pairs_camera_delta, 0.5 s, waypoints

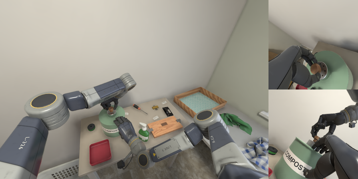R -96 223 628, -47 9 88, -34 -94 -9, 61, tips 15 8 125, 21 85 126, 4 85 125, -12 86 122, -27 88 109. L -142 112 649, 0 81 59, 98 11 -16, 27, tips 17 -26 124, 24 -68 125, 6 -69 125, -10 -43 56, -22 -42 51. Base. Camera 662, 0 -81 -58

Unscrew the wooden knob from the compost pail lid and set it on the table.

R: position x=-1 y=+9 z=+6 rotation rx=-1.8 ry=+0.5 rz=-0.9 grip=-15 thumb thumb_x=+0 thumb_y=+0 thumb_z=+0 index index_x=+0 index_y=-8 index_z=-1 middle middle_x=+1 middle_y=-18 middle_z=-3 little little_x=+0 little_y=+0 little_z=+0 | L: position x=-2 y=+2 z=+2 rotation rx=-0.4 ry=+51.3 rz=+36.7 grip=+5 thumb thumb_x=-1 thumb_y=+3 thumb_z=+0 index index_x=+0 index_y=-1 index_z=+0 middle middle_x=+0 middle_y=-2 middle_z=+0 ring ring_x=+0 ring_y=+1 ring_z=+2 little little_x=+0 little_y=+0 little_z=+2
